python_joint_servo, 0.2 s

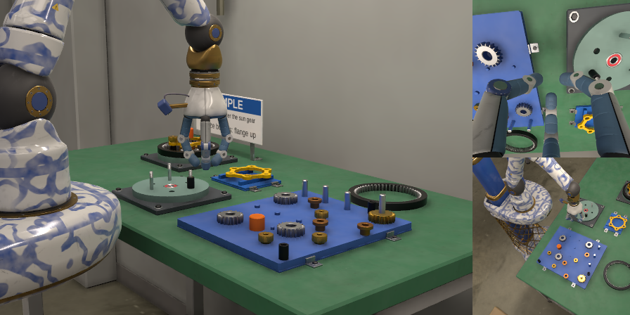R joints -11 19 -8 120 4 42 -53, 442 24 926, 0 0 -100, 60 80 0, 28, tips 0 -22 146, 19 11 147, -18 11 146. Torso joints 526. Base. Camera -350 -1003 1223, 63 74 -22, 76 -65 0
arm.servo_j([-0.190, 0.323, -0.147, 2.092, 0.069, 0.733, -0.925])
arm.gripper.move(0.028)
arm.move_thumb(0.000, -0.022, 0.146)
arm.move_index(0.019, 0.011, 0.147)
arm.move_middle(-0.018, 0.011, 0.146)
torso.move(0.526)
base.move(0.000, 0.000, 0.000)

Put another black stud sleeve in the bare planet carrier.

arm.servo_j([-0.083, 0.282, -0.176, 2.139, 0.064, 0.732, -1.057])
arm.move_thumb(0.000, -0.021, 0.146)
